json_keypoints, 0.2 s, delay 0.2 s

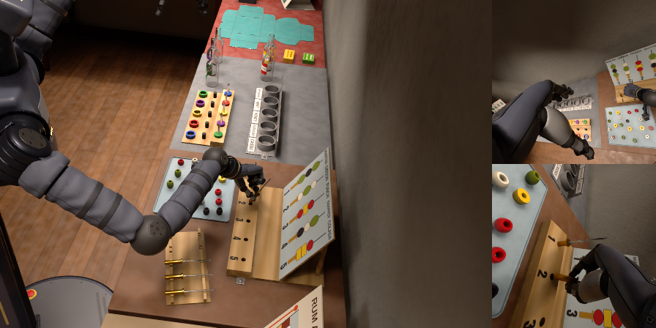R 677 -138 936, 37 -37 -86, 73 69 2, 0, tips 15 36 124, 16 58 125, 7 45 63, -10 42 56, -22 41 51. L 491 54 1453, 0 0 -100, -100 0 0, 96, tips 15 12 123, 21 -106 124, 4 -106 125, -13 -107 122, -28 -104 102. Base. Camera 195 -1145 1977, 31 71 -64, 94 -33 9
{"right": {"points": [633.2, -93.6, 1038.1, 669.8, -144.6, 935.4, 684.6, -130.6, 935.7], "thumb": [15.2, 36.5, 123.9], "index": [16.1, 58.3, 125.1], "middle": [6.7, 45.3, 63.0], "ring": [-10.4, 42.0, 56.0], "little": [-21.9, 41.4, 51.3]}, "left": {"points": [491.2, 54.4, 1572.8, 433.1, 54.3, 1452.9, 549.1, 54.3, 1452.8], "thumb": [15.0, 12.0, 123.1], "index": [21.1, -105.6, 124.2], "middle": [4.0, -106.2, 125.3], "ring": [-12.5, -106.9, 121.5], "little": [-28.1, -104.4, 102.2]}, "base": [0.0, 0.0, 0.000]}

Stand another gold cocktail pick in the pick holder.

{"right": {"points": [633.1, -95.0, 1032.1, 669.5, -146.0, 929.3, 684.3, -132.0, 929.6], "thumb": [16.1, 46.8, 121.0], "index": [17.8, 47.7, 121.8], "middle": [6.6, 45.3, 62.8], "ring": [-10.6, 42.2, 55.6], "little": [-21.1, 40.5, 51.9]}, "left": {"points": [491.0, 54.2, 1572.9, 433.0, 54.1, 1452.9, 549.0, 54.2, 1452.8]}, "base": [-0.1, 0.0, 0.000]}
